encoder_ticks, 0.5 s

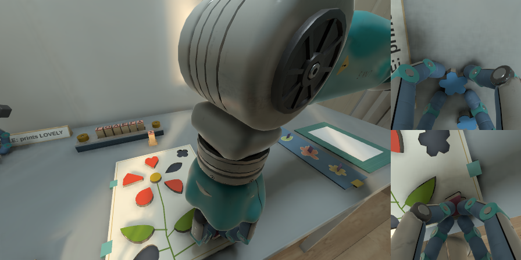R joints 63 27 -80 126 -117 93 73, 257 -64 34, 2 0 -100, -81 -59 -1, 9, tips 0 -10 123, 11 0 124, 0 12 123, -12 0 123. L joints 52 63 -60 76 -99 76 -99, 505 439 14, 1 -1 -100, -51 -86 0, 33, tips 0 21 123, 25 0 123, 0 -25 123, -23 0 123. Torso joints 447. Base. Head -10 33. Camera 164 -16 259, 82 -15 -55, -18 -98 0
2766,2360,1141,3480,712,3110,2877,9,0,-10,123,11,0,124,0,12,123,-12,0,123,2638,2767,1364,2911,920,2909,922,33,0,21,123,25,0,123,0,-25,123,-23,0,123,447,0,0,2048,1931,2425

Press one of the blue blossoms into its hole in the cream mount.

2752,2358,1123,3464,689,3095,2867,1,0,-9,124,10,0,124,0,10,123,-9,0,123,2639,2765,1364,2909,920,2909,923,13,0,14,122,21,0,122,0,-22,122,-18,0,122,447,0,0,2048,1931,2425
